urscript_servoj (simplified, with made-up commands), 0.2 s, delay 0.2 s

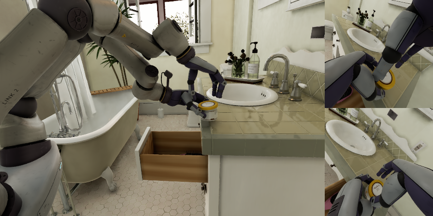R joints -31 51 74 -57 44 68, 671 21 332, 3 1 -100, 100 -8 3, 70, tips 15 13 137, 27 97 138, 5 101 138, -16 97 134. L joints -22 49 96 41 -33 28, 680 9 276, 56 -67 -48, -74 -67 7, 54, tips 7 -14 136, 25 -84 138, 6 -85 138, -11 -28 71. Camera 345 -586 527, 25 91 -33, 95 -29 -7
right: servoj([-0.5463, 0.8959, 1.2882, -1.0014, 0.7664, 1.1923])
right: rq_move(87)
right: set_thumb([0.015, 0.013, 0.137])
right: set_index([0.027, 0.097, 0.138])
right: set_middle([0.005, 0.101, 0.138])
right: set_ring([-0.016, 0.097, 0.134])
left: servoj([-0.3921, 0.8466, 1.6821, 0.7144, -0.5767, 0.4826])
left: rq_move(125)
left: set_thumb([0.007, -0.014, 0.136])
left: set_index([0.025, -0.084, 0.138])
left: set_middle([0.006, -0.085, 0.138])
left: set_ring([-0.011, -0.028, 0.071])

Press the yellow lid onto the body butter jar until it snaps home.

right: servoj([-0.4961, 0.9202, 1.2791, -1.0143, 0.7330, 1.1653])
right: rq_move(38)
right: set_thumb([0.018, -0.006, 0.136])
right: set_index([0.027, 0.100, 0.138])
right: set_middle([0.005, 0.101, 0.137])
right: set_ring([-0.016, 0.102, 0.133])
left: servoj([-0.3931, 0.9191, 1.5960, 0.7757, -0.5422, 0.4317])
left: rq_move(162)
left: set_thumb([0.014, -0.054, 0.126])
left: set_index([0.025, -0.066, 0.134])
left: set_middle([0.005, -0.065, 0.131])
